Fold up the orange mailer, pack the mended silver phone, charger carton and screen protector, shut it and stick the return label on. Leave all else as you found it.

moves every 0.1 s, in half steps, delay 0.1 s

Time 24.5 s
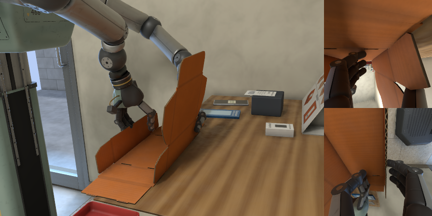C516 R475577469525594523410514541055t500463645i523526645m500535646r477536647e445482383 L512582477489555418597487478056t500538645i523464647m500464646r477464646e485506594

R454506429516498499500i500509502
R453506413518498497500i500508501e372504397 Lt500497500i500493502
R453506409520498499500e358496406
R452508405520498499500i500502500e347494421
R452508403520500499500e344490437
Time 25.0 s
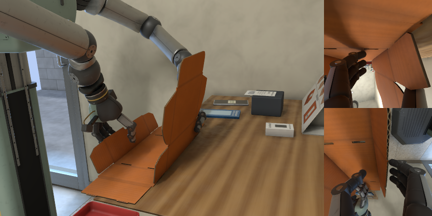C516 R462579448525589537409509542055t500463645i523535647m500536646r477536647e411483357 L512582477489556418597487478056t500538645i523464646m500464646r477464646e485506594

R452506405520500499500i500501500e355486458 Li500493502
R454508407520498497500e368488476
R455508408520498497500e383484487
R457508408518498499500
R473506423514498499500
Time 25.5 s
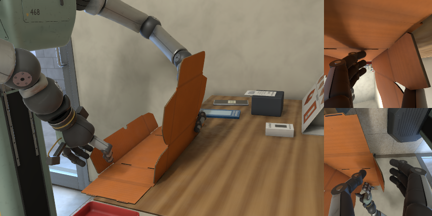C516 R449581423527581553409503542055t500463645i523536647m500536646r477536647e377479350 L512582477489556418597487479056t500538645i523464646m500464646r477464646e485506594

R492506440512500499500 Li500492502
R527504456
R558502467
R582502471
R594502470
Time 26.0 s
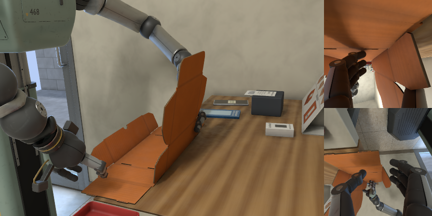C516 R455582409527577559409500541055t500463645i523536647m500536646r477536647e381479350 L512582477489556418597487479056t500537645i523464646m500464646r477464646e485506594

R598500470e585504507 Li500493503
R595500474500500500500e583502511
R577500487
R558502503
R540502530
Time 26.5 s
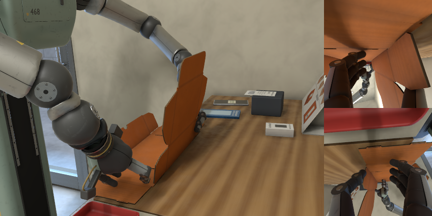C516 R479583403526576559409500541055t500463645i523536647m500536646r477536647e400481353 L512582477489556418597487479056t500537645i523464646m500464646r477464646e485506594

R527502551
R507500554
R489500549
R467502548
R451500553
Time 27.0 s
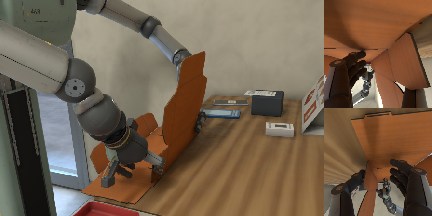C516 R482583416527577558409500541056t500462645i523536647m500536646r477536647e402483354 L512582477489556418597487478056t500537645i523464647m500464646r477464646e485506594

R460500564
R480500573e514508505 Lt500498500
R509500578t500502500e543508514
R531500576
R548500563
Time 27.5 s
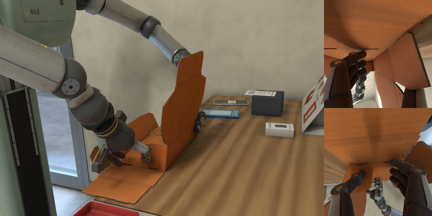C516 R477583434527577558409500542056t500462645i523536647m500536646r477536647e408486357 L512582477489556418597487479056t500537645i523464647m500464646r477464646e485506594

R554500541
R535498520 Li500492502
R512498505t500500499
hold
hold
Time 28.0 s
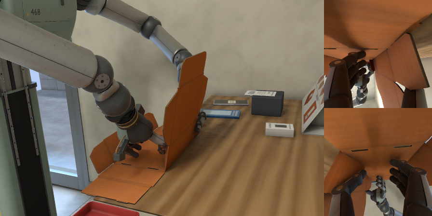C516 R486583442527577559409500542054t500463645i523536647m500536646r477536647e415487360 L512582477489556418597487478056t500538645i523463646m500464646r477464646e485506594

hold
R477500477t500497500i500502500m500502500r500502500
R453500453t500493500i500505500m500505500r500505500
R438498434t500488500i500509500m500509500r500509500
R437498422t500486500i500511500m500511500r500511500
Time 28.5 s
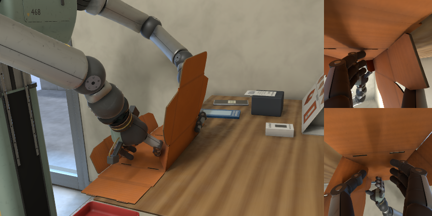C516 R479583435527577558409500542060t500461644i523538647m500538646r477538647e405486356 L512582477489555418597487478056t500538645i523463646m500464646r477464646e485506594

R447498411i500510500m500510500r500510500e431478478 Lt500497499
R459498408m500507500e441474483
R467498412
R465500424t500499501 Li500493503
R461500454
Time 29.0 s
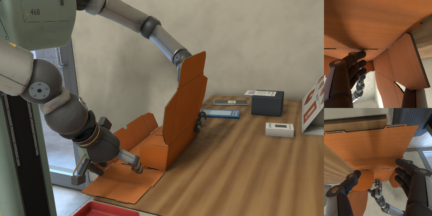C516 R467582411527576558409500542083t500449644i523549647m500549646r477549647e388480351 L512582477489556418597487478056t500538645i523464646m500464646r477464646e485506594

R453500479
R440500508
R436500528
R452500539
R478500543 Lt500497500
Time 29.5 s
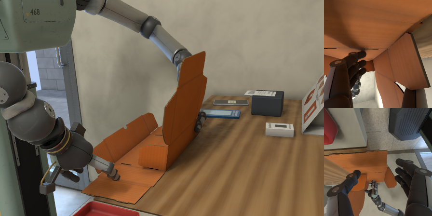C516 R452582410527577558409500541084t500448645i523549647m500550646r477549647e376479350 L512582477489556418597487478056t500538645i523464647m500464646r477464646e485506594

R505500548
R523500549
R536500532e548504501 Li500492502
R545500511
R560500496
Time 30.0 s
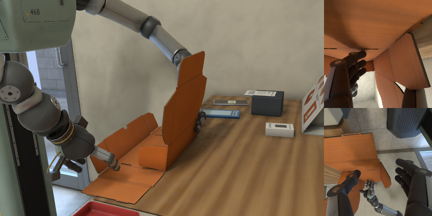C516 R456583421527577558409500541084t500448645i523549647m500550646r477549647e385481351 L512582477489556418597487478056t500538645i523464647m500464646r477464646e485506594

R572500496 Li500492502
R575498512
R566498532r500498500
R551500555
R536500572r500497500
